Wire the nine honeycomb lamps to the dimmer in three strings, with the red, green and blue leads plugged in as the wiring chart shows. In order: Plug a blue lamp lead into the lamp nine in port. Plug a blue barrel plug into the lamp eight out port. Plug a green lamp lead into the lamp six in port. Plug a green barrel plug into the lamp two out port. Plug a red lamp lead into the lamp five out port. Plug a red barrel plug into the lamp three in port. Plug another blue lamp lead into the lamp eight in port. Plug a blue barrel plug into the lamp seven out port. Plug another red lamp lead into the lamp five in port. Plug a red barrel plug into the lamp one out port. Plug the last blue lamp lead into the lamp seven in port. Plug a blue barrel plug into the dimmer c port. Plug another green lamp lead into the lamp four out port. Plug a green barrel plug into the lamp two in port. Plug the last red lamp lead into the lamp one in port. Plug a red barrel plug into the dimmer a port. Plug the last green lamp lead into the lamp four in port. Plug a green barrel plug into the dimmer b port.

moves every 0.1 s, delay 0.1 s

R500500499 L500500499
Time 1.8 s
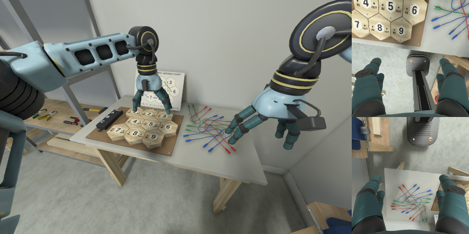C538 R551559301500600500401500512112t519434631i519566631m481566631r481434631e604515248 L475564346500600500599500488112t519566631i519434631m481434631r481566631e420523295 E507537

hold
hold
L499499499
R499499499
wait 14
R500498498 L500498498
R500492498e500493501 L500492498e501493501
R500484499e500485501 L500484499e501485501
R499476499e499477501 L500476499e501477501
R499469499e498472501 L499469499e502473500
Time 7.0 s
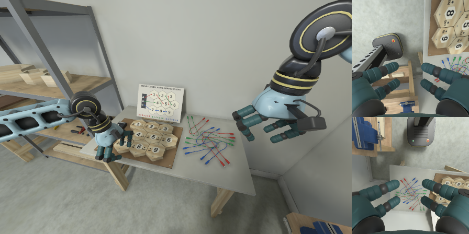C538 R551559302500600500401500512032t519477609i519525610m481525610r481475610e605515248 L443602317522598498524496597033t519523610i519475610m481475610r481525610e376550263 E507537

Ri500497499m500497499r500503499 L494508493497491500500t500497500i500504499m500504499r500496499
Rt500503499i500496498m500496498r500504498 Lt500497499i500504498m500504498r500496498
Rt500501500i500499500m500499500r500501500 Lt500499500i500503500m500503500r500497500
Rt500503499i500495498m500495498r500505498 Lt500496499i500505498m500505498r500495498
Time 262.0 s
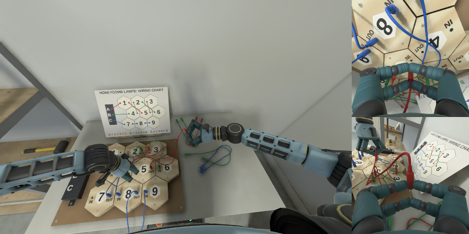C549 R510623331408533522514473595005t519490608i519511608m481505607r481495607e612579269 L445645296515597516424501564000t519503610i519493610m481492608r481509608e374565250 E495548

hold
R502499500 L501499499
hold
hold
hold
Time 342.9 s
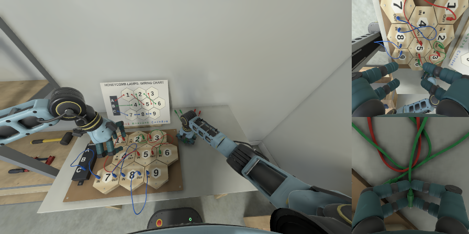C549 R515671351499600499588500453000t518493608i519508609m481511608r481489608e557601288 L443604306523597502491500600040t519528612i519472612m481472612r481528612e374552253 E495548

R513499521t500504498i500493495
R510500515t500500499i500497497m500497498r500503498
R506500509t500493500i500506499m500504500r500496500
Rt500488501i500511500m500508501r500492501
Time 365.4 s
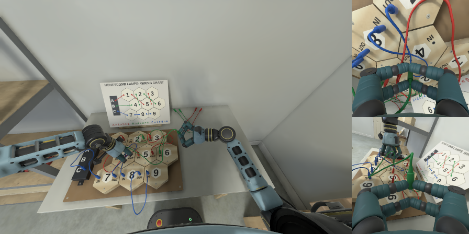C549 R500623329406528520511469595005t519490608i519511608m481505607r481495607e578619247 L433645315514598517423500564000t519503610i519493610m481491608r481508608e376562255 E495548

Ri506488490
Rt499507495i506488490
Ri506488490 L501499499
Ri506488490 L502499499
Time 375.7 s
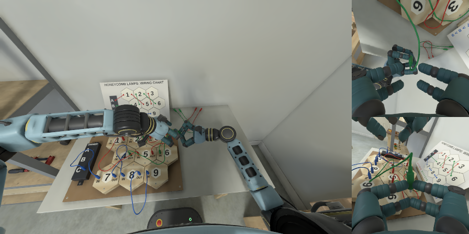C549 R501623329406528520511469595004t518490608i519511608m481505607r481495607e578619247 L494605321552577537442500582024t519520609i519480609m481480609r481520609e392557279 E495548

Ri507488490
Ri507488490 L500499499
Ri507488490 L501503500
Ri507488490 L504509502501500502500
Ri507488490 L507517505501500504500e511502510
Ri507488490 L511523507501499505500
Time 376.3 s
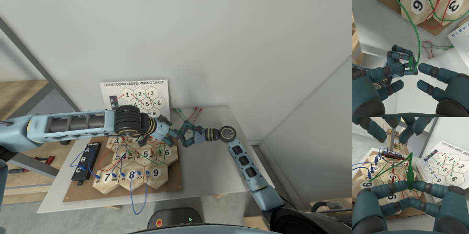C549 R501623329406528520511469594004t518490608i519511608m481505607r481495607e578619247 L495606322552577537442499582024t519520609i519480609m481480609r481520609e394558281 E495548

Ri507488490 L511523507501499505500
Ri507488490 L510520505501500504500
Ri507488490 L506514503
Ri507488490 L503509501501500501500
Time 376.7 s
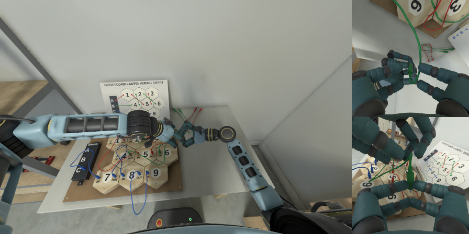C549 R501623329406528520511469595004t518490608i519511608m481505607r481495607e578619246 L498614324548579538442495582024t519520609i519480609m481480609r481520609e399561284 E495548

Ri507488490 L501505500
Ri507488490
Rt500507495i507488490
Ri507488490
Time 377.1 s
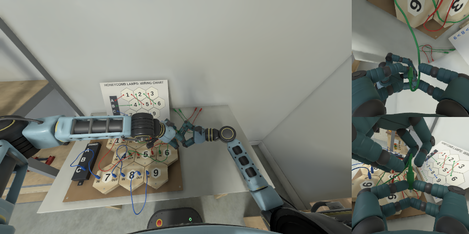C549 R501623329406528520511469595005t518490608i519511608m481505607r481495607e578619247 L499616325547579539442495581024t519520609i519480609m481480609r481520609e399562285 E495548

Ri507488490
Ri507488490 L500499499
Ri507488490
Ri507488490
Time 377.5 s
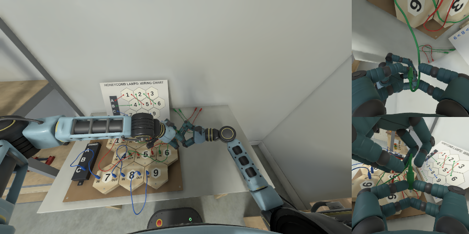C549 R501623329406528520511469595004t518490608i519511608m481505607r481495607e578619247 L499616325547579539442495581024t519520609i519480609m481480609r481520609e399562285 E495548

Ri507488490
Ri507488490 Lt500499500i500501500m500501500r500499500
Ri507488490 L501501499t500495500i500505500m500505500r500495500
Ri507488490 L501503499499500499500
Ri507488490 L501503500t500495500i500505500m500505500r500495500
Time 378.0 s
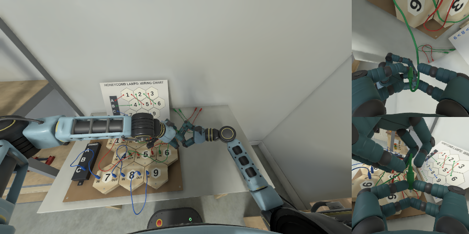C549 R501623329406528520511469595004t518490608i519511608m481505607r481495607e578619247 L499616325547579539442495581018t519517609i519483609m481483609r481518609e399562285 E495548

Ri507488490 Lt500495500i500505500m500505500r500495500
Ri507488490 Lt500495500i500505500m500505500r500495500
Ri507488490 Lt500495500i500505500m500505500r500495500
Ri507488490 Lt500495500i500505500m500505500r500495500
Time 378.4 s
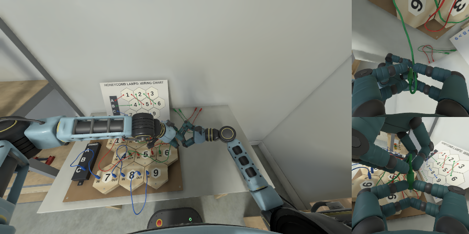C549 R501623329406528520511469595004t518490608i519511608m481505607r481495607e578619247 L499617325548579538442496581005t519510609i519489609m481489609r481511609e400562285 E495548

Ri507488490 Lt500495500i500505500m500505500r500495500
Ri507488490 Lt500495500i500505500m500499500r500500499
Ri507488490 Lt500495500i500505500m500499500r500501499
Ri507488490 Lt500495500i500505500
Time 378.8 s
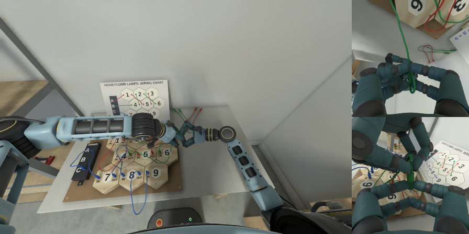C549 R501623329406528520511469595004t518490608i519511608m481505607r481495607e578619247 L499617325548579538442496581000t519505610i519493610m481490609r481510609e400562285 E495548

Ri507488490 Lt500495500i500506499
Ri507488490 Lt500498498i500504497m500502499r500498499
Ri507488490 Lt500496496i500507494m500506497r500494497
Ri507488490 Lt500494494i500510491m500508495r500492495
Ri507488490 Li500510492m500508495r500492495
Ri507488490
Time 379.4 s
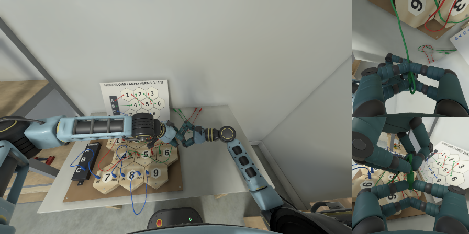C549 R501623329406528520511469595004t518490608i519511608m481505607r481495607e578619247 L499617325548579538442496581000t519505610i519494611m481491609r481509609e400562285 E495548

R500499499500499500500t500505497i504491494m500493495r500507495
R500499499498495499500t500502499i502497498m500498498r500502498
R500499499497492498500t500499500i500501500m500501500r500499500
R500500498497493498500t500497500i500503500m500503500r500497500
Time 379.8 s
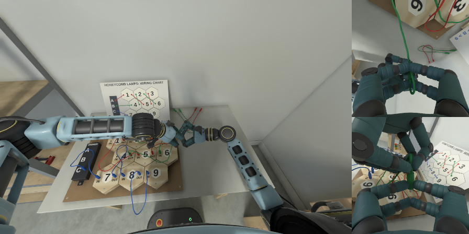C549 R501623329406529517509470595006t518490608i519512609m481506607r481494607e578618249 L499617325548579538442496581000t519504610i519494611m481492609r481509609e400562285 E495548

Rt500495500i500505500m500506500r500494500
Rt500489500i500510500m500512501r500488501
Rt500493500i500508500
R500499499i500503500m500508501r500492501
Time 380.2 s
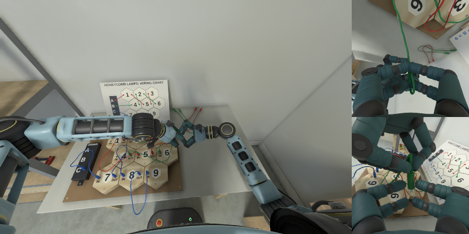C549 R501623329406531512504472596022t518481608i519519609m481514608r481486608e578618251 L499617325548579538442496581000t519504610i519494611m481492609r481509609e400562285 E495548

hold
L500500499
Rt500500501
hold
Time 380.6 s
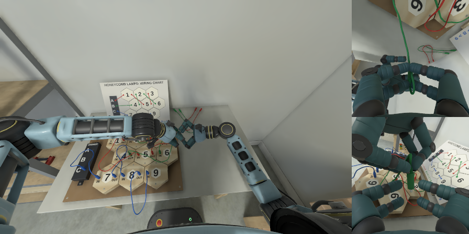C549 R501623329406531512503472596024t518480609i519520609m481520609r481480609e578618251 L499617325548579538442496581000t519504610i519494611m481492609r481509609e400562285 E495548

hold
hold
hold
R498500499
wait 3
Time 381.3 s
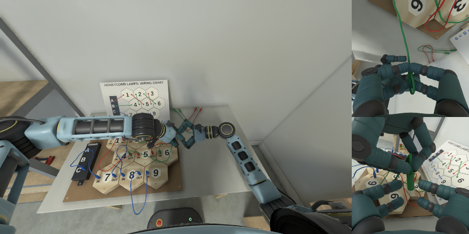C549 R500623329406531512503472596024t518480609i519520609m481520609r481480609e578618251 L499617325548579538442496581000t519504610i519494611m481492609r481509609e400562285 E495548

R501499498 L498499499
R507497498 L491498499497497501500
R515495497 L479496501494494502500
R527490495 L460495504492491504500e480488486
R537488497503498497500 L443496508490489505500e472487478
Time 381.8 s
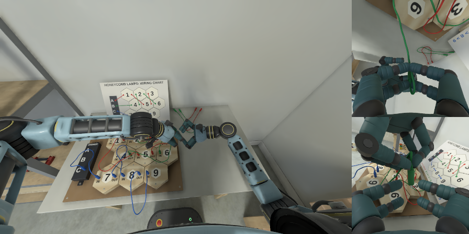C549 R503622328406531512504472596024t518480609i519520609m481520609r481480609e581617250 L495616325545581537439498579000t519504610i519494611m481492609r481509609e396561282 E495548

R541492514514492482500 L432498511490488505500e468487472
R539498535526485466500 L427502514490488506500
R537503551533477454500 L426506516491489506500
R538505559534471449500 L426510517491489505500
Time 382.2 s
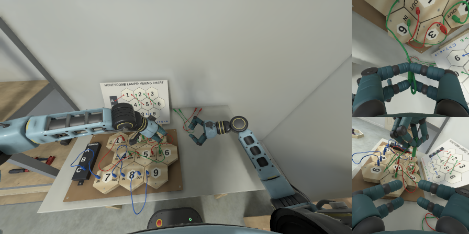C549 R515621333411544510491460591024t518480609i519520609m481520609r481480609e587613256 L476616329537587533430502571000t519504610i519494611m481492609r481509609e388558276 E495548

R538505560530465447500 L427514517492489505500
R538505559526460447500 L429519515492488506500
R537505559519456448500 L432526515492488506500
R536505557513454450500 L436533514492488507500e497504495
